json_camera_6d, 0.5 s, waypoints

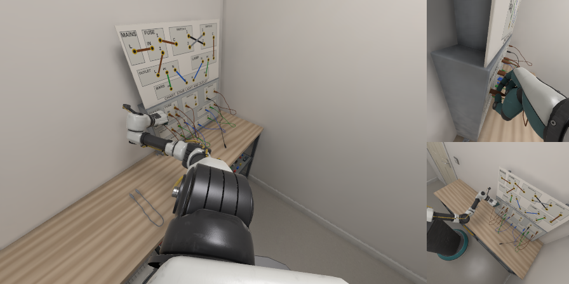R -310 -112 831, -19 30 94, 64 -69 35, 0, tips 16 37 106, 18 56 109, 7 45 63, -10 44 56, -22 42 51. Base. Head -84 43. Camera 750, 0 -73 -68
{"arm": {"position": [-0.310, -0.112, 0.831], "rotation": [-0.746, -0.663, 0.060, 0.638, -0.686, 0.349], "gripper": 0.000, "thumb": [0.016, 0.037, 0.106], "index": [0.018, 0.056, 0.109], "middle": [0.007, 0.045, 0.063], "ring": [-0.010, 0.044, 0.056], "little": [-0.022, 0.042, 0.051]}, "base": [0.000, 0.000, 0.000], "head": [-1.464, 0.747]}

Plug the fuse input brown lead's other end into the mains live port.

{"arm": {"position": [-0.306, -0.114, 0.821], "rotation": [-0.742, -0.669, 0.049, 0.639, -0.683, 0.354], "gripper": 0.013, "thumb": [0.016, 0.025, 0.107], "index": [0.017, 0.068, 0.108], "middle": [0.007, 0.044, 0.067], "ring": [-0.010, 0.043, 0.059], "little": [-0.022, 0.041, 0.053]}, "base": [0.000, 0.000, 0.000], "head": [-1.462, 0.747]}
